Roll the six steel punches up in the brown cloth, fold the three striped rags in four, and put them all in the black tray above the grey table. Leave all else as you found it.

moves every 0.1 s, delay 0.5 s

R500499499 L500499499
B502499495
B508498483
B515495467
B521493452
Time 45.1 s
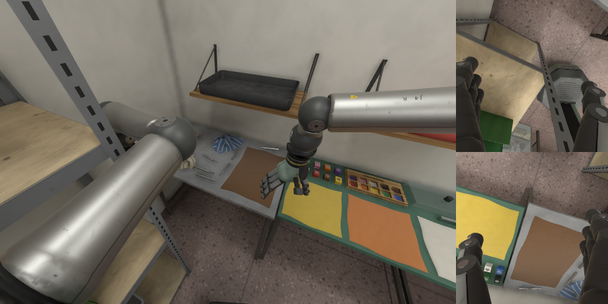C542 R548623333501600500400501506126t500425645i523574647m500574647r477574647e605525295 L412641358500600499600500495126t500576645i523426647m500426647r477426647e469555316 E503542

B525491442
B528489435
B529489433
B528490436
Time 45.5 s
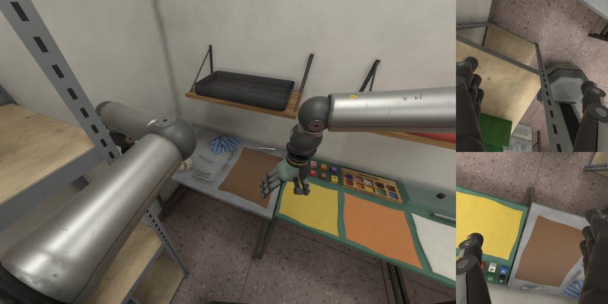C542 R549623334501600500400501506126t500425645i523574647m500574647r477574647e606525296 L413641358500600499600500495126t500576645i523426647m500426647r477426647e470555318 E503542

B524491445
B518493457
L498499497 B512496471
B505498486
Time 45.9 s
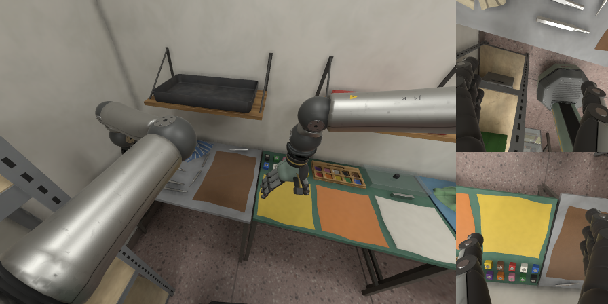C543 R548623333501600500400501506126t500425645i523574647m500574647r477574647e605525295 L412641358500600499600500495126t500576645i523426647m500426647r477426647e469555316 E503542

hold
hold
hold
hold
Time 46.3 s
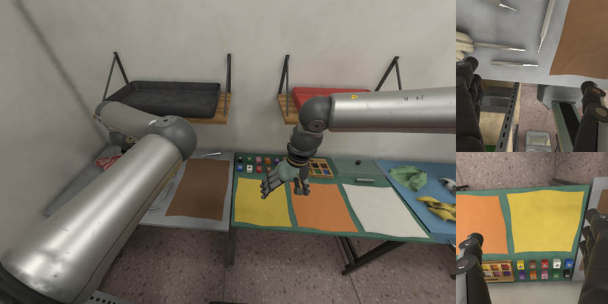C543 R548624333500600500400500506126t500425645i523574647m500574647r477574647e604525294 L412640357499600499600500495126t500576645i523426647m500426647r477426647e468555315 E503542

hold
hold
hold
hold
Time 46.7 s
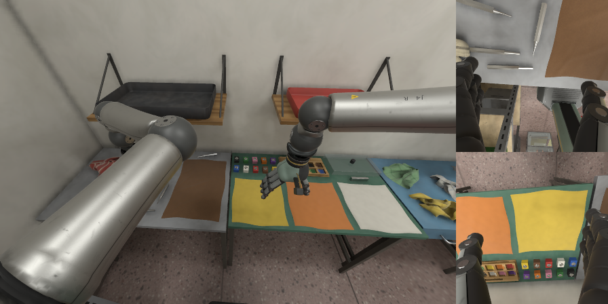C542 R549623333501600500400501506126t500425645i523574647m500574647r477574647e605525295 L412640358500600499600500495126t500576645i523426647m500426647r477426647e470555317 E503542

hold
L498502499501499500500
L495506499502497500500
L491510499503495501500e497511502
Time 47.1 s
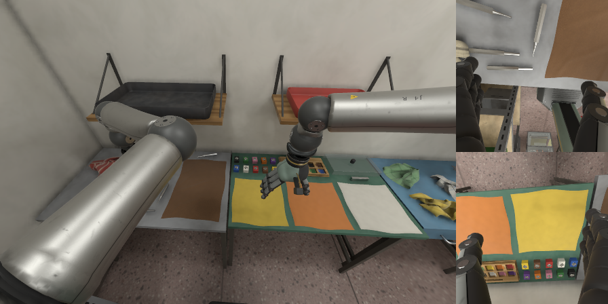C542 R548623333501600500400501506126t500425645i523574647m500574647r477574647e605525295 L412641357500600499600500495126t500576645i523426647m500426647r477426647e469555316 E503542

L487514499505494501500e496517502
L483518499507493501500e497520500
L479520499509491502500e498523499
L475521497510490503500e497528498
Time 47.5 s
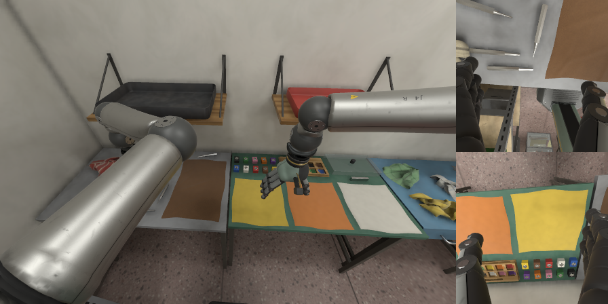C542 R548623333501600500400501506126t500425645i523574647m500574647r477574647e605525295 L411642358500600500600500497126t500576645i523426647m500426647r477426647e469555317 E503542

L472522496511490503500e496531497
L468521494513491504500e496534495
L465519492515491505500e497538492
L465514491515492505500e497539490
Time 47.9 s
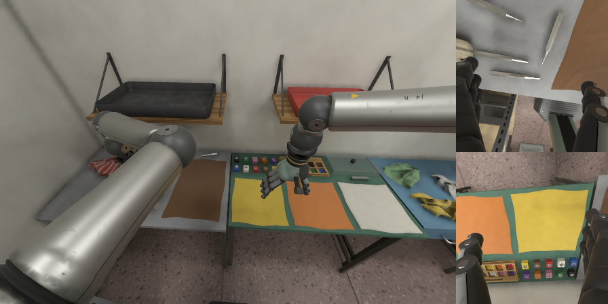C542 R548623333501600500400501506126t500425645i523574647m500574647r477574647e605525295 L404649358497599510600502509126t500576645i523426647m500426647r477426647e468563317 E503542

L466510489516495505500e496541487
L467506488516497505500e496542484
L471501486516499505500e496542481
L476496485516502504500e496542478
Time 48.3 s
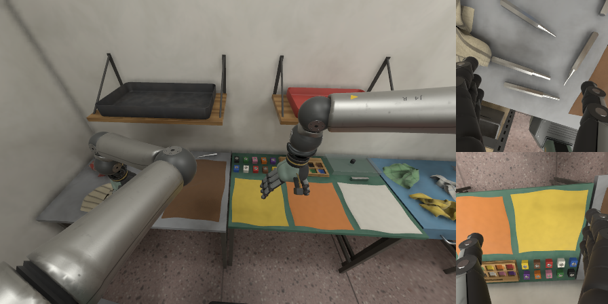C542 R548623333501600500400501506126t500425645i523574647m500574647r477574647e605525295 L390659356488595528597505524126t500576645i523426647m500426647r477426647e466579314 E503542

L483492484515506503500e495541476
L490488484514510503500e495540472
L494484485511515506500e494539470
L494479489506522512500e489535470
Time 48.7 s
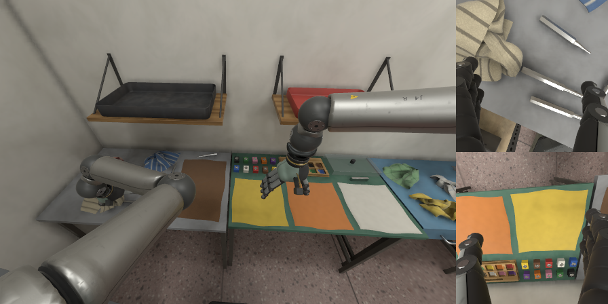C542 R548623333501600500400501506126t500425645i523574647m500574647r477574647e605525295 L376662352480586548595506530126t500576645i523426647m500426647r477426647e464596308 E503542

L493475496500530521500e481531472
L495475503495537528500e476526474
L501479507492540530500e476523474
L508486506491540529500e477520475
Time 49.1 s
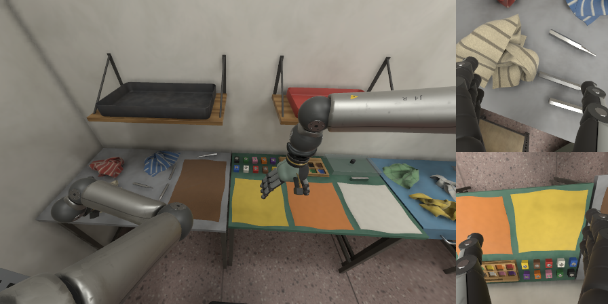C542 R548623333501600500400501506126t500425645i523574647m500574647r477574647e605525295 L370657346484573566598507517126t500576645i523426647m500426647r477426647e461615295 E503542

L515494503490537525500
L519500501489535522500
L520505498489532518500
L520508496489529515500e484509480
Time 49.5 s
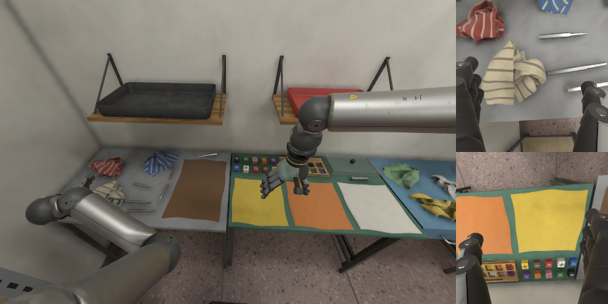C542 R548623334501600500400501506126t500425645i523574647m500574647r477574647e605525295 L369647347492574567583542464126t500576645i523426647m500426647r477426647e451629281 E503542

L518509494490524512500e485508482
L515509493492520509500e489506486
L511507494494515506500e492503490
L507505495496510504500e495501494
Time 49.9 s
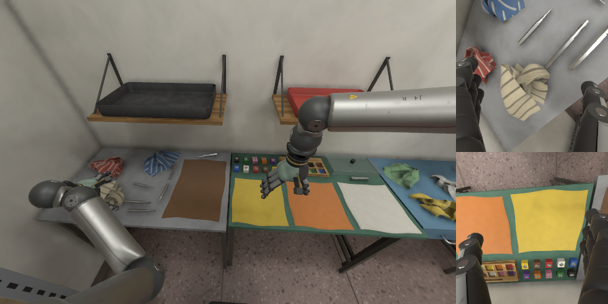C542 R548623334501600500400501506126t500425645i523574647m500574647r477574647e605525295 L377647348499583556535553422126t500576645i523426647m500426647r477426647e443636270 E503542

L504502497
L502500499500501500500
hold
L500499499500500500500
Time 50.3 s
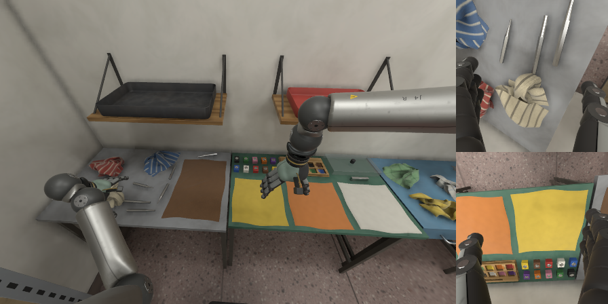C542 R548623334501600500400501506126t500425645i523574647m500574647r477574647e605525295 L384651346502590544500544410126t500576645i523426647m500426647r477426647e437639263 E503542

hold
Li500499500r500499500
Li500493497r500493497
Li500486493r500486493
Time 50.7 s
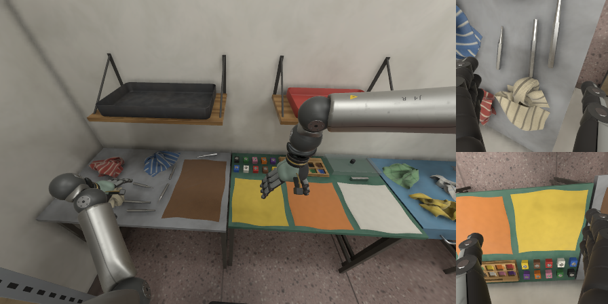C542 R548623334501600500400501506126t500425645i523574647m500574647r477574647e605525295 L385652345502591542496542409126t500576645i523426647m500426647r477426647e437639262 E503542

Li500482490r500482490
Li500479487r500479487
Li500485489r500485489
Li500490492r500490492
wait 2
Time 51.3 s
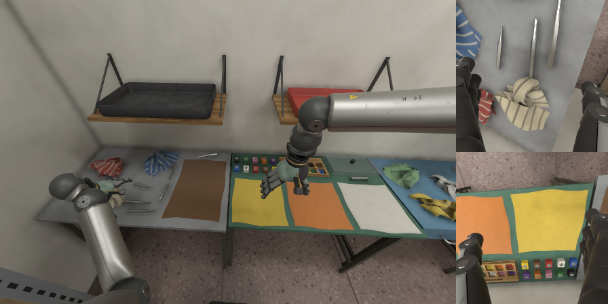C542 R548623334501600500400501506126t500425645i523574647m500574647r477574647e605525295 L385652345502591542496542409126t500576645i523417643m500426647r477417643e437639262 E503542

R496505497501493501500 Lt500497500m500503500
R492510496503487502500 Lt500494500i500499499m500506500r500499499
R490512495503485503500 Lt500491500m500509500
R490512495503484503500 Lt500489500m500510500
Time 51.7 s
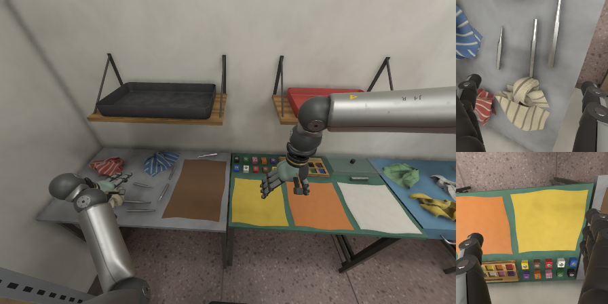C542 R548623334501600500400501506126t500425645i523574647m500574647r477574647e605525295 L385652345502591542496542409126t500576645i523400631m500426647r477400631e437639262 E503542

R490512495503484503500 Lt500490500m500511500
R490512495503485503500 Lt500492500m500511500
R491512495503485503500 Lt500494500m500511500
R491512495503484503500 Lt500494500m500511500
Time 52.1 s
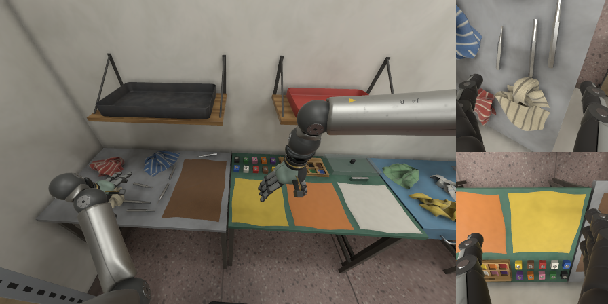C542 R546626333499600502400499493126t500425645i523574647m500574647r477574647e605527296 L385652345502591542496542409123t500572645i523398629m500431647r477398629e437639262 E503542

R490511496504484503500e499505502 Lt500494499m500511499
R490511496503485502500 Lt500493499m500511495
R490512495503485502500 Lt500492499m500511490
R491512495503485503500 Lt500492500m500511487
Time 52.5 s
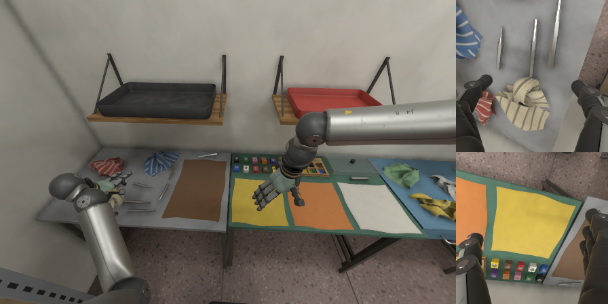C542 R541632331493600505405495469126t500425645i523574647m500574647r477574647e606531297 L385652345502591542496542409099t500561646i523397629m500444647r477397629e437639262 E503542

R491512495503484503500 Lt500491497m500510488
R491512496503484503500 Lt500491495m500510493
R490512495503484503500 Lt500490492m500510497
R490511496503485503500 Lt500491489m500509499
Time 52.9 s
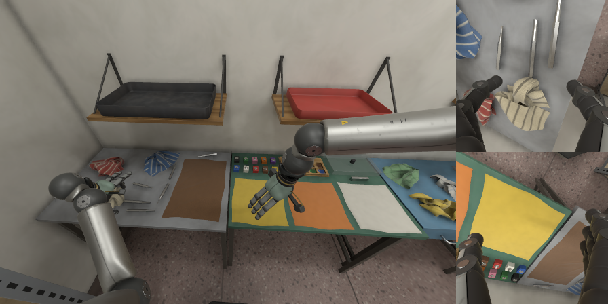C542 R537637330488599507415494447126t500425645i523574647m500574647r477574647e606533298 L385652345502591542496542409078t500554645i523397629m500458644r477397629e437639262 E503542

R490512495503485503500e499506503 Lt500490488
R491511496503485503500 Lt500490491
R490512495503484503500 Lt500492495
R490512496503484503500 Lt500493499
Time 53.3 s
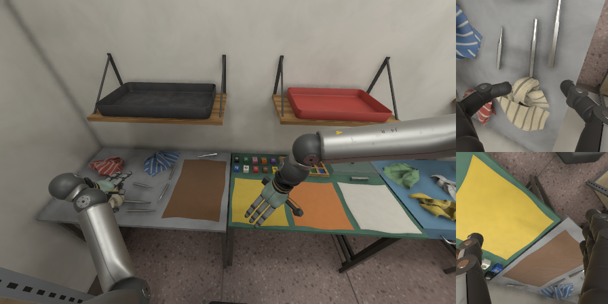C542 R532643328482598508431493428126t500425645i523574647m500574647r477574647e606537299 L385652345502591542496542409055t500544642i523397629m500471631r477397629e437639262 E503542

R490512496504485503500 Lt500494500
R491512496504485503500
R491512496503485503500 Lt500497500
R490512495503485503500
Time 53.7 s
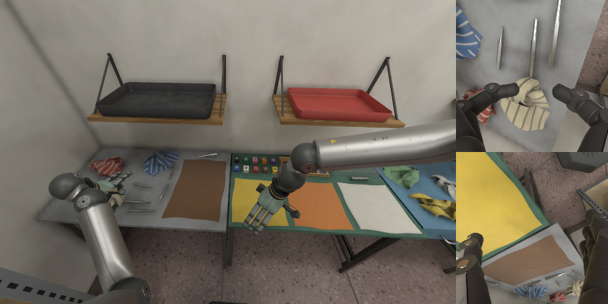C542 R528649327476597507450494413126t500425645i523574647m500574647r477574647e605541300 L385652345502591542496542409036t500531629i523397629m500478631r477397629e437639262 E503542

R490511495503484503500e498517503
R491511496503485502500e498518503
R495507497502491501500
hold
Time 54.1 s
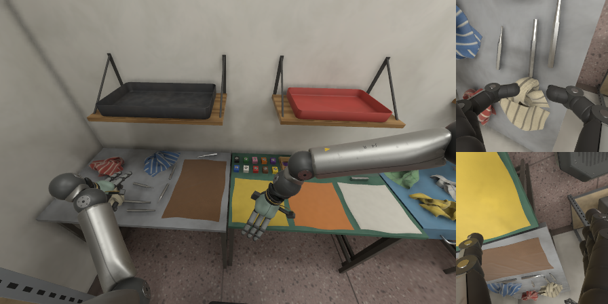C542 R523654325470595505473497404126t500425645i523574647m500574647r477574647e604545302 L385652345502591542496542409029t500525629i523397629m500478631r477397629e437639262 E503542

hold
hold
hold
hold
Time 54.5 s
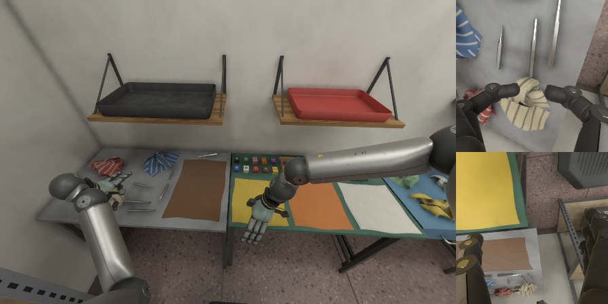C542 R519660323466594502495500400126t500425645i523574647m500574647r477574647e603551303 L385652345502591542496542409029t500524629i523397629m500478631r477397629e437639262 E503542

R500498499 L500498498
hold
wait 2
R501499499
R501495499e500496500 L501495499e499496501
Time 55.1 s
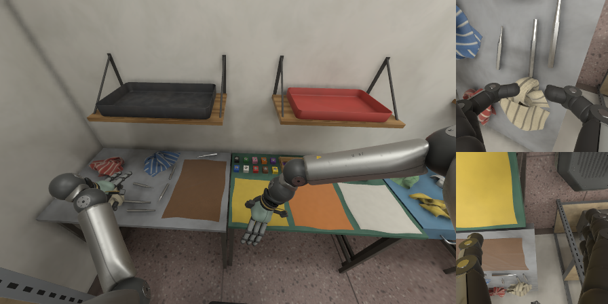C542 R519660323466594502495500400126t500425645i523574647m500574647r477574647e603551303 L385652345502591542496542409029t500524629i523397629m500478631r477397629e437639262 E503542

R500488499e500489500 L501488499e499488501
R500481499e500482500 L500480499e499481501
R500475498e500478500 L500475499e498478502
R500474499e501477499 L500474499e497478502
R500476499e500478500 L500476499e498479501
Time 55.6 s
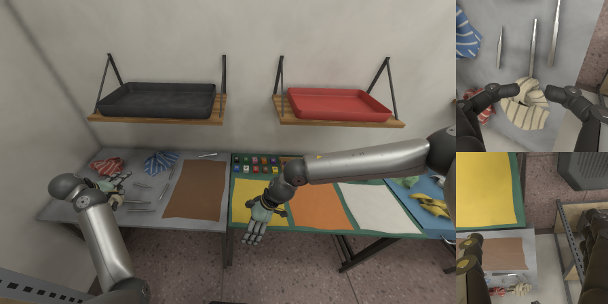C542 R519659323466594502495500400126t500425645i523574647m500574647r477574647e603550303 L385652345502591542496542409028t500524629i523397629m500478631r477397629e437639262 E503542

R500478499e500479500 L500478499e499479501
R500479499e500480500 L500479499e500479501
R500480499e500480500 L500479499e500479501
R501479500e499479500 L501478499e500479501
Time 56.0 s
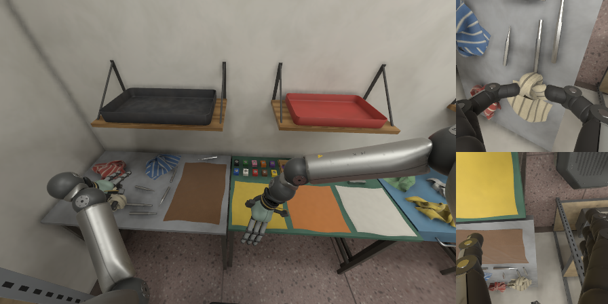C542 R519658323466594502495500400126t500425645i523574647m500574647r477574647e604550303 L385651345502591542496542409028t500524629i523397629m500478631r477397629e436639262 E503542

R501482499e499482501 L501482499e501480501
R500489499e498487502 L500489499e503483500
L500496499
hold
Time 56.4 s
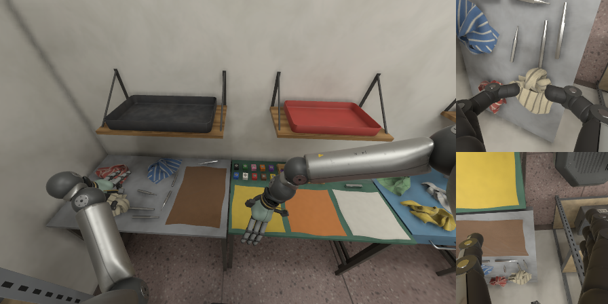C542 R519658323466594502495500400126t500425645i523574647m500574647r477574647e604550303 L385650345502591542496542409028t500524629i523397629m500478631r477397629e436639262 E503542

hold
hold
hold
B503500500
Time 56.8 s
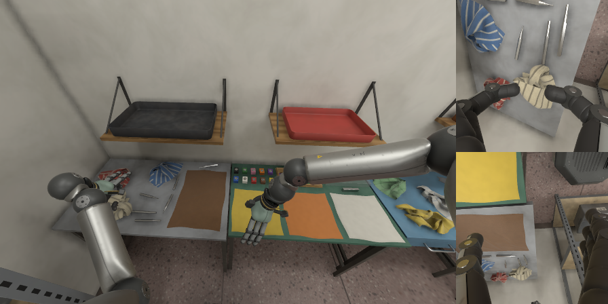C542 R519660323466594502495500400126t500425645i523574647m500574647r477574647e603551303 L385652345502591542496542409028t500524629i523397629m500478631r477397629e437639262 E503542

B512500500
B524499500
B535499500
B541499501
B542499501
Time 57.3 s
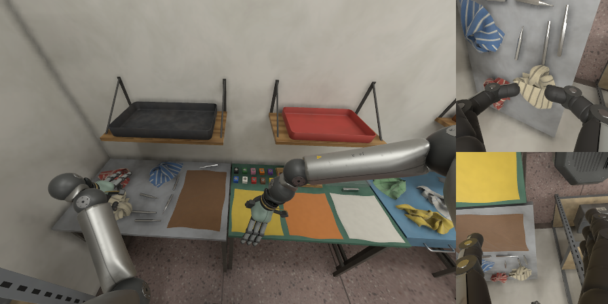C542 R519659323466594502495500400126t500425645i523574647m500574647r477574647e603551303 L385652345502591542496542409028t500524629i523397629m500478631r477397629e437639262 E503542

B537499501
B527499500
B513499500
hold
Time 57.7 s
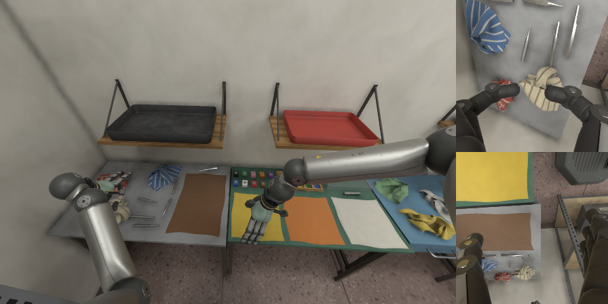C542 R519659324466594502495500400126t500425645i523574647m500574647r477574647e603551307 L385652346502591542496542410028t500524629i523397629m500478631r477397629e437639265 E503542

hold
hold
hold
hold
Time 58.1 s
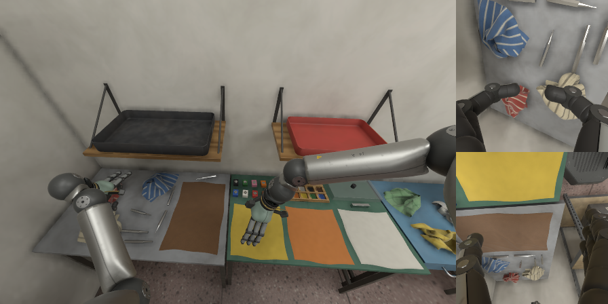C543 R519660322466594501495500400126t500425645i523574647m500574647r477574647e603550301 L385652343502591542496542409028t500524629i523397629m500478631r477397629e437639259 E503542

hold
hold
hold
hold
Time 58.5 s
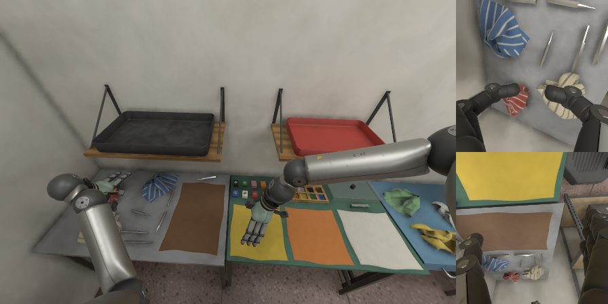C542 R519659324466594502495501400126t500425645i523574647m500574647r477574647e603551304 L385652345502591542496543410028t500524629i523397629m500478631r477397629e437639263 E503542

hold
E510507
E534522
E560538
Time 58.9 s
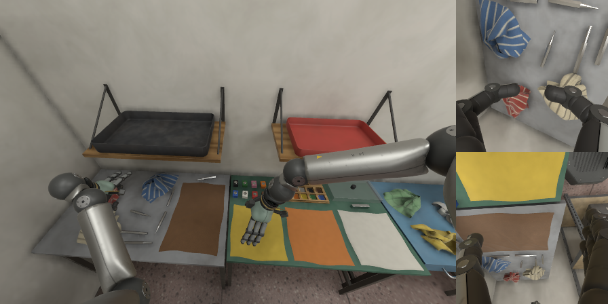C542 R519660323466594502495500400126t500425645i523574647m500574647r477574647e603551303 L385652344502591542496542409028t500524629i523397629m500478631r477397629e437639261 E503542

E574547
E565542
hold
hold
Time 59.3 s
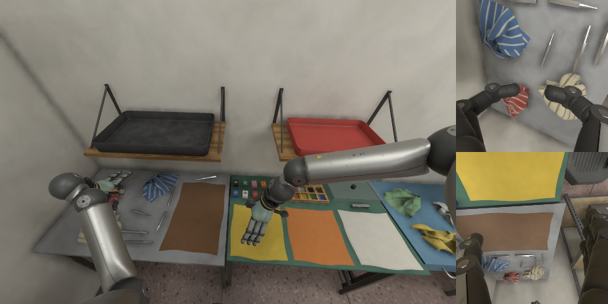C543 R521659323466594502493500400126t500425645i523574647m500574647r477574647e605550301 L387652347503591542494542410028t500524629i523397629m500478631r477397629e437639263 E504543

hold
hold
hold
hold
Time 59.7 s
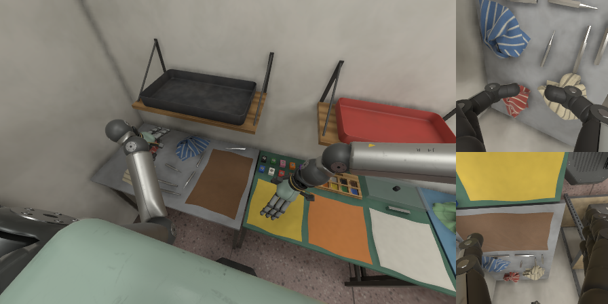C554 R547655315468594512466500406126t500425645i523574647m500574647r477574647e621546270 L425648375514591540469542415028t500524629i523397629m500478631r477397629e450635281 E521553

hold
R499505501 L500512489496500501500t500498500m500501500
R499511503 L499526478492499503500t500499500i500501501m500503499r500501501
R498514503 L498532474491499504500i500500501m500501500r500500501
R498513503 L499531474492499503500m500502499
R499513503 L499531475491499503500t500499500m500499500
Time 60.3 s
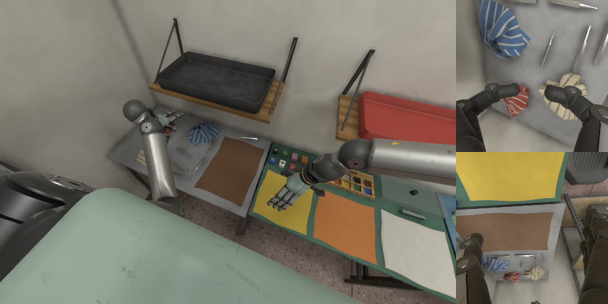C555 R550655313469594513462500407126t500425645i523574647m500574647r477574647e622546266 L430647378516591539466542416028t500524629i523397629m500478631r477397629e452635283 E523554

R499513503 L500531475491499504500
R498513503 L499531475490499504500i500498498r500498498
R498513503 L499530476489499504500i500498498r500498498
R499513504 L500529478488499505500
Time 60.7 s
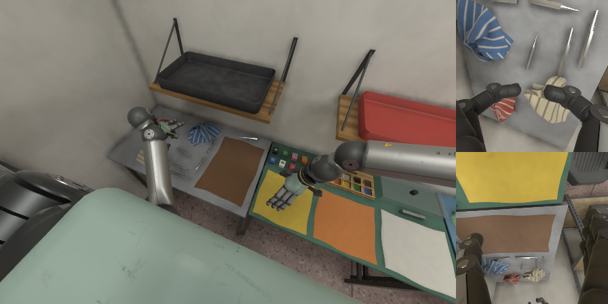C555 R549660315469594513462500407126t500425645i523574647m500574647r477574647e621550268 L430658370512595529465531412026t500523629i523397629m500480630r477397629e448637273 E523554

R499513503 L500529481487499505500
R498512503 L500527487492499503500
R498513503 L500526493497500501500i500497497r500497497
R499513504 L501524496
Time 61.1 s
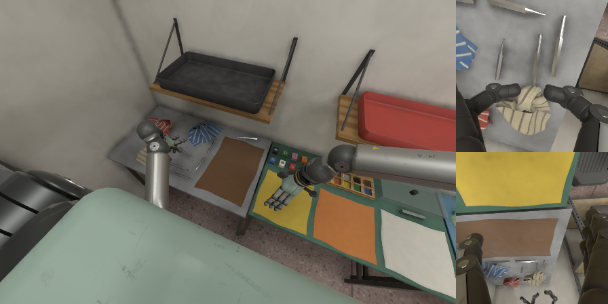C555 R549666317469594513462500407126t500425645i523574647m500574647r477574647e619554270 L430673359506599515465516408026t500523629i523399631m500479630r477399631e441638265 E523554

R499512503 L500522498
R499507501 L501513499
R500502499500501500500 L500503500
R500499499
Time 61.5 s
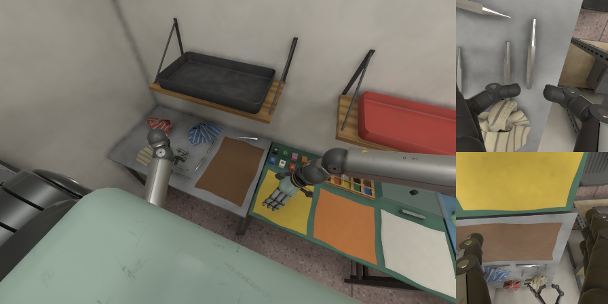C555 R548672318469594513462500407126t500425645i523574647m500574647r477574647e617559272 L430686352500600500466500406026t500523629i523399631m500479630r477399631e438638263 E523554

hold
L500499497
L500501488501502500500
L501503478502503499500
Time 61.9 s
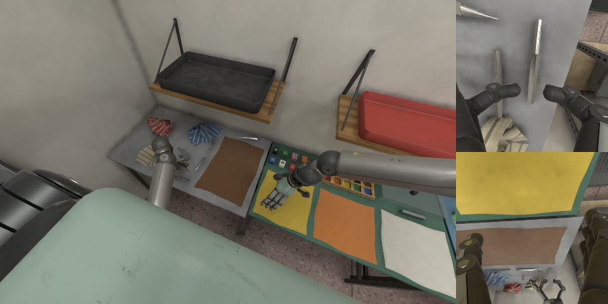C555 R548676320469594513462500407126t500425645i523574647m500574647r477574647e615561273 L430694351500600500466500406026t500523629i523399631m500479630r477399631e441639263 E523554

L501506475503504499500
L501507480502504499500
L501510488501502500500
L500512496
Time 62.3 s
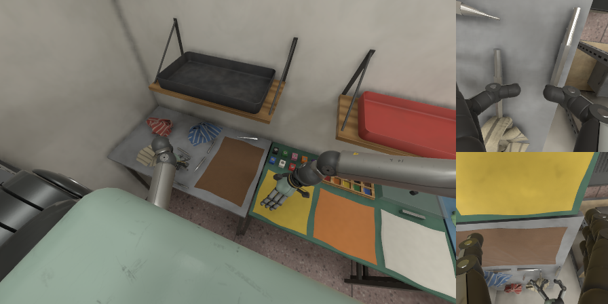C555 R548676320469594513461500408126t500425645i523574647m500574647r477574647e615561273 L430694350500600500465500406026t500523629i523399631m500479630r477399631e441639261 E523554

L500512499500500500500
L500511500
L500507499
hold
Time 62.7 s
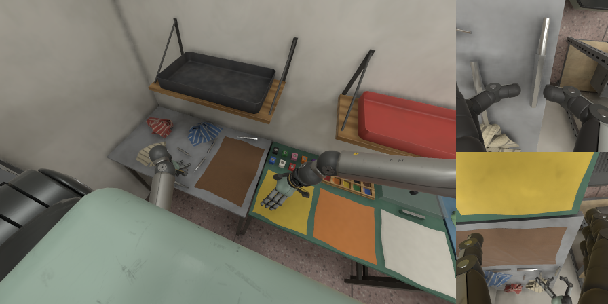C555 R548676320469594513461500408126t500425645i523574647m500574647r477574647e615561274 L430697342501600503460504408026t500523629i523399631m500479630r477399631e446639252 E523554

hold
hold
L499500499
L499501499
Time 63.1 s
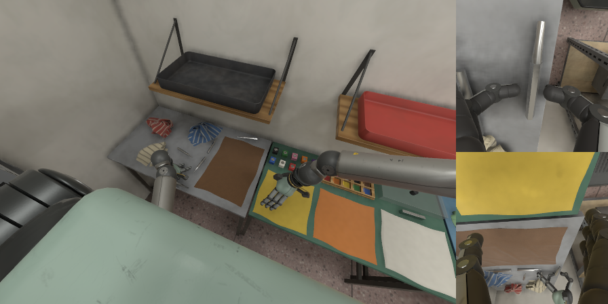C555 R548676320469594513461500408126t500425645i523574647m500574647r477574647e615561273 L430702341501600503460503408026t500523629i523399631m500479630r477399631e448639252 E523554

L500501499
hold
hold
Lt500498500i500498498m500501500r500498498
Lt500495500m500504500
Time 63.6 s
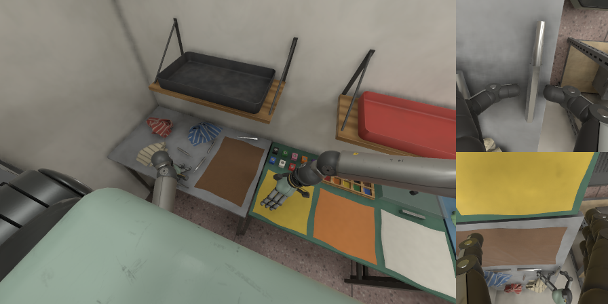C555 R548676320469594513461500408126t500425645i523574647m500574647r477574647e615561273 L430702341501600503460503408026t500523629i523399631m500479630r477399631e448639252 E523554

hold
Lt500496500m500504500
Lt500497500m500504500
Lt500497500m500504501
Lt500497500m500504501
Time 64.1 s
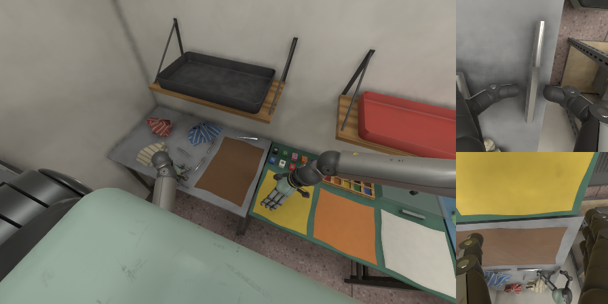C555 R548676320469594513461500408126t500425645i523574647m500574647r477574647e615561273 L430703341501600503460503408024t500521629i523400631m500480630r477400631e448639252 E523554

Lt500496499m500505500
Lt500496500m500505500
Lt500501499m500501499
Lt500499498i500498499m500504497r500499499
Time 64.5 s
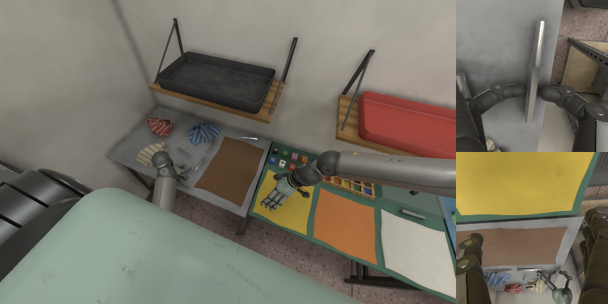C555 R548676320469594513461500408126t500425645i523574647m500574647r477574647e615561273 L430703341501600503460503408015t500517629i523400632m500485630r477400631e448639252 E523554

Lt500498497i500502502m500507495r500502502
Lt500497498i500506505m500506497r500506505
Lt500496499r500507506
Lt500496499i500507505r500508506
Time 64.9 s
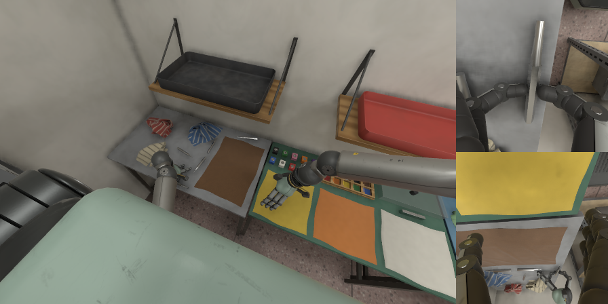C555 R548676320469594513461500408126t500425645i523574647m500574647r477574647e615561273 L430703341501600503460503408010t500515630i523400632m500487632r477400631e448639252 E523554

Li500506505m500505498r500507505
Lt500496498
Li500507504m500506498r500505504
hold
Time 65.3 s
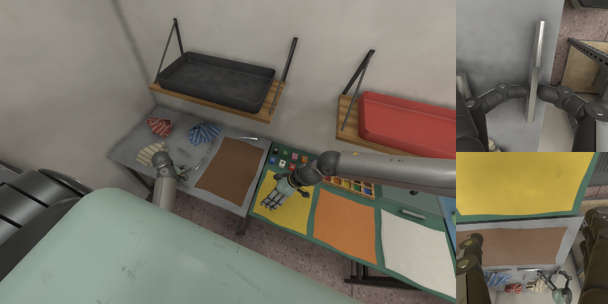C555 R548676320469594513461500408126t500425645i523574647m500574647r477574647e615561273 L430703341501600503460504408009t500515628i523404635m500489630r477403634e448639252 E523554

hold
L499497499t500496498i500507504m500506497
L499493499
L500491499i500507504m500506497
